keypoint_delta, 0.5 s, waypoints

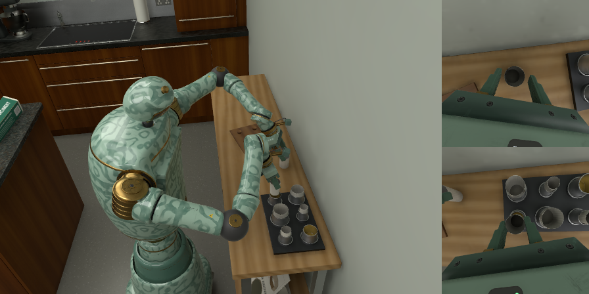R 149 901 921, 35 93 9, 25 0 -97, 37. L 220 956 1151, 47 87 -14, -28 0 -96, 57. Base. Camera 1028, -4 62 79, 100 6 0

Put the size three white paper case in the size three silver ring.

R503543502502500495500500504 L500513500502499507498499495
